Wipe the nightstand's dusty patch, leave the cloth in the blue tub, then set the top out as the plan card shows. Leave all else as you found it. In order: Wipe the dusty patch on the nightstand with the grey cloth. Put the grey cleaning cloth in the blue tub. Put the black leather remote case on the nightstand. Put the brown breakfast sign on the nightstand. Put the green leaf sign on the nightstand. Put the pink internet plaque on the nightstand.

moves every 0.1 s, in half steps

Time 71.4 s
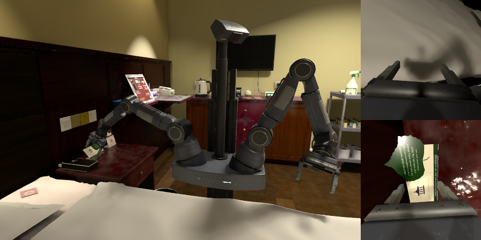C513 R344635619449585515581553476089e427545569 L628609446452563440413474543110e631500495

hold
hold
hold
R513480496500500500503
R525460490500500500510
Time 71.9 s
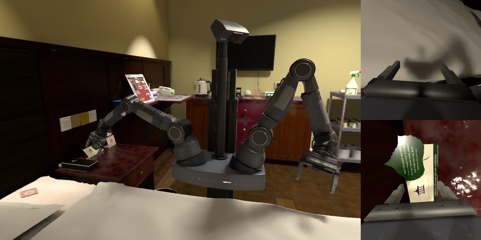C513 R345634619449585515581553476089e428544569 L628609446452563440413474543110e631500495

R537430481502496501500
R542420470503490499500
R532430454506478496500
R516456438510468494496
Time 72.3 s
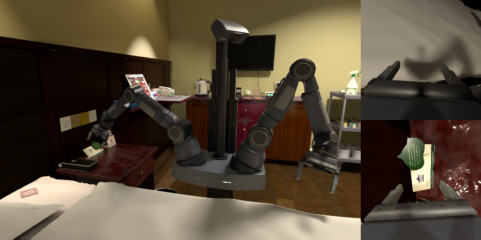C513 R352619613448585513583553483099e435529564 L628610446452563440413474543110e631500495

R497480431512462495500
R489492434512462495500
R487498437512464495500
R487500437512464495496
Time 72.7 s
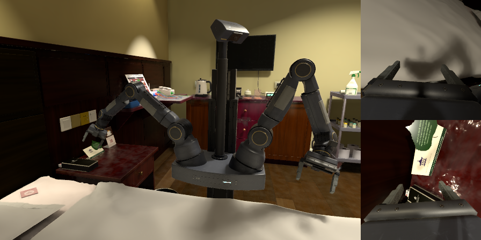C513 R351617599449586507586550510095e437524561 L628609446452563440413474543110e631500495

R487498437512462495500
R486498435512460495500
R489496438513462496500
R489498438513464497497
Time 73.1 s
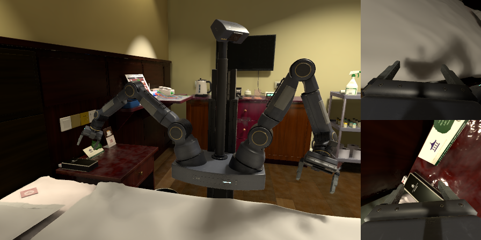C513 R348617587451587501581545537091e436524558 L628609446452563440413474543110e631500495

R488498436511462496500
R487500437512462495500
R487498437512462495500
R488498436513462497497
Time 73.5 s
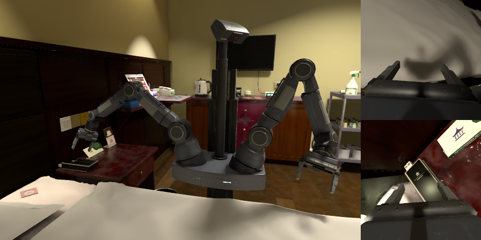C513 R345617574454589496569539561088e435524555 L628610446452563440413474543110e631500495

R489498438512464499500
R487498437512464499497
R486498435512462499500
R486498435513462502500
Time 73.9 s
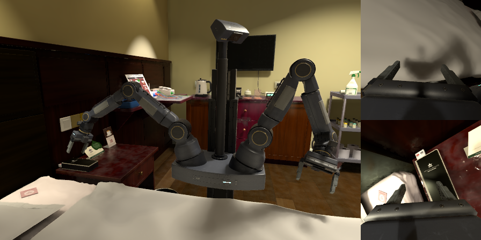C513 R343617561457590492550532580082e434524551 L628610446452563440413474543110e631500495

R487496437512462504500
R487496437511462505500
R487496437510462507500
R487496437508464506500
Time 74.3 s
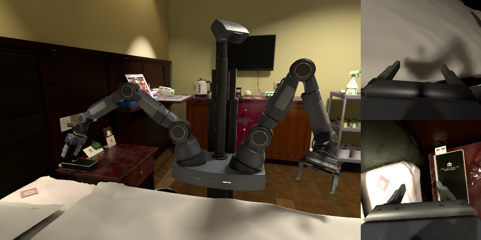C513 R340616548456589487526526593082e433525549 L628610446452563440413474543110e631500495

R487496437509462509500
R487498437509462509500
R488498436509462509500
R485496436508464511500
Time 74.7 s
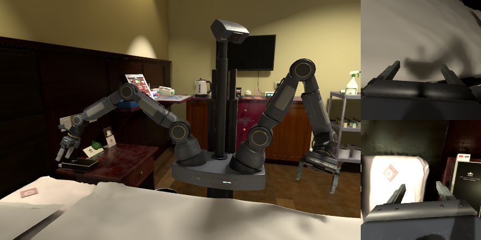C513 R337616535456587481499521598082e431527547 L628610446452563440413474543110e631500495

R485494436508464511500
R486496439508464511500e488516501
R488498436509462509500
R487496437509462509500
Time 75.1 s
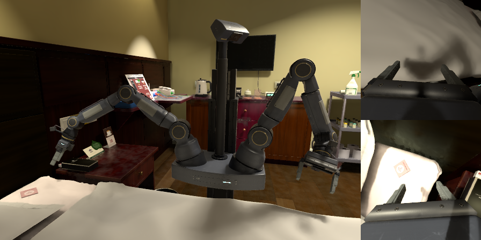C513 R334616522455586474472514595082e429530547 L628610446452563440413474543110e631500495

R488496436509462509500
R489496438508462511500
R489496438508464511500
R490496441506466510500
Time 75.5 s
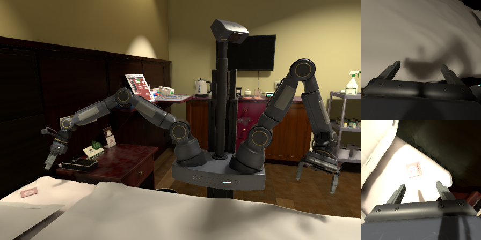C513 R331615509457584468447505584082e426534544 L628610446452563440413474543110e631500495

R492498453505472507500
R495498470504480504500
R497498483503490504500
R500496491501496503500
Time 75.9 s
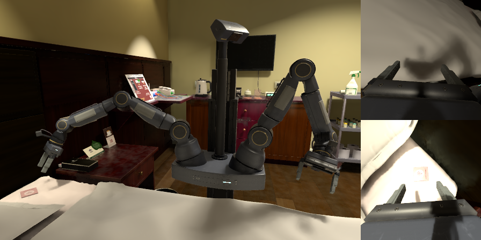C513 R330615501459584464434500576082e424537542 L628610446452563440413474543110e631500495

R501498498
hold
hold
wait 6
R494510495
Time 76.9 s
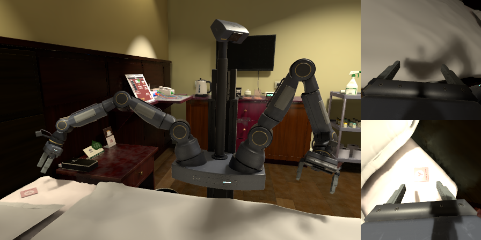C513 R330615501459584464434500575082e424537542 L628610446452563440413474543110e631500495

R486526488
R475552478500504500500
R465566471500506500500
R463574468
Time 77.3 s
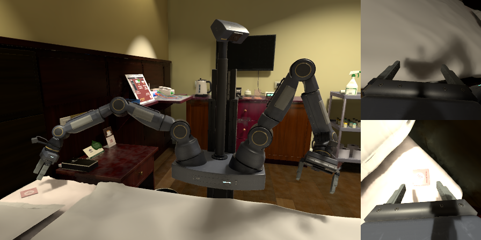C513 R325625497458584465436500577082e419547538 L628610446452563440413474543110e631500495

R466566469500504500500
R473552477
R480540483
R486526488
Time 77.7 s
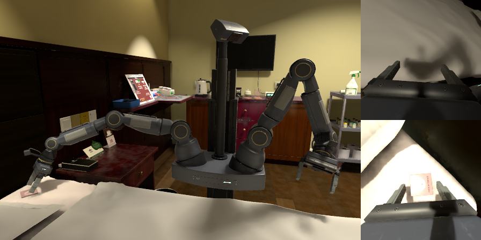C513 R319636492458584466437500578082e416563531 L628610446452563440413474543110e631500495

R491520491
R494510495
hold
hold
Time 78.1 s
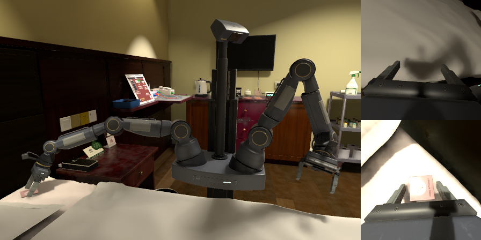C513 R317639491458584466437500578082e415568529 L628610446452563440413474543110e631500495

R502496501500500500492
hold
hold
hold
R501498503499500502492
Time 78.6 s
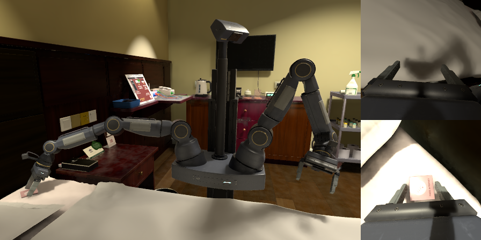C513 R317639491458584466437500578069e415568529 L628610446452563440413474543110e631500495

hold
R502498501500500500492
hold
R500498500500500500492
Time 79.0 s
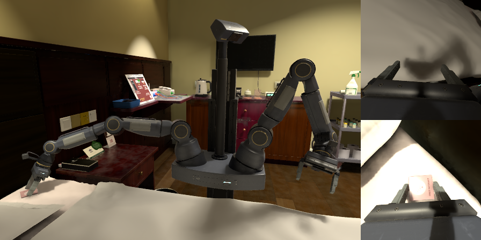C513 R317639491458584466437500578065e415568529 L628610446452563440413474543110e631500495

hold
R502498501500500500492
hold
hold
hold
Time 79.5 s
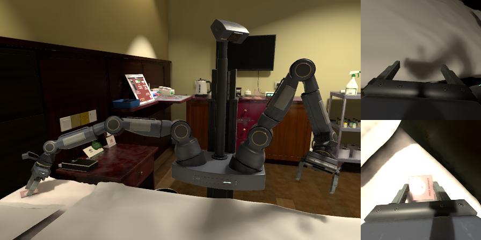C513 R317639491458584466437500578065e415568529 L628610446452563440413474543110e631500495

R502480501
R504460502
R507430508
R512418515
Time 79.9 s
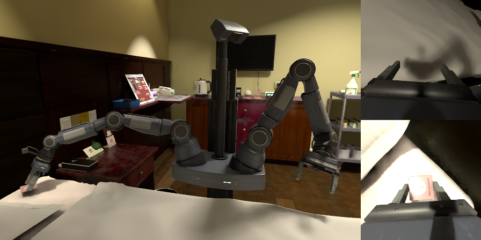C513 R318630492457584466437500578065e416562530 L628610446452563440413474543110e631500495

R512424520
R513448518
R508474511
R504488504
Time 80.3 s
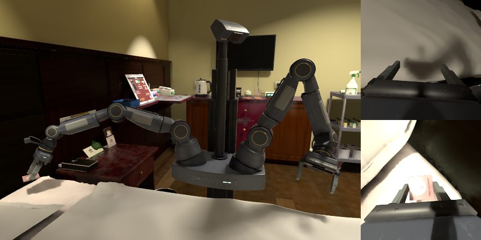C513 R320621494458584466437500578065e418552533 L628610446452563440413474543110e631500495

hold
hold
R512496517500506500500
R524496537500516500500
R543494562500526500500
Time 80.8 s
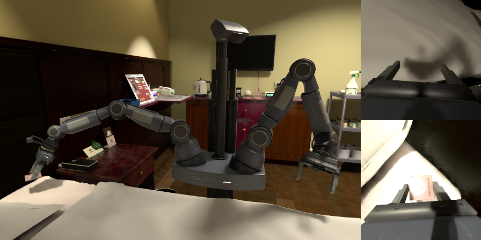C513 R322621498456584468441500581065e420547535 L628610446452563440413474543110e631500495

R555496577500534500500
R560494589500538500500
R564496591500540500500
R564498591500540500500
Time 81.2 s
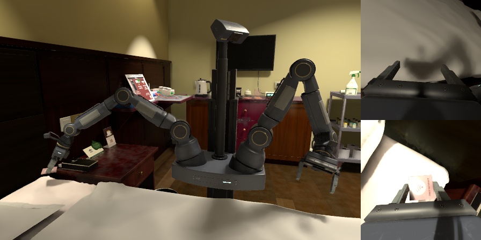C513 R333621514449584480464500593065e428530540 L628610446452563440413474543110e631500495

R565498589501540498500
R564496591501540498500
R564496591500540500500
R563496588500538500500
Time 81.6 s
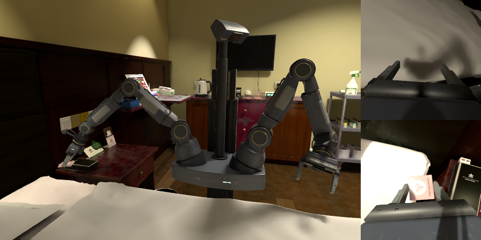C513 R346620532445584495491500600065e436519539 L628610446452563440413474543110e631500495

R566498592500540500500
R567496590500540500500
R567498590501540498500
R565498589501540498500
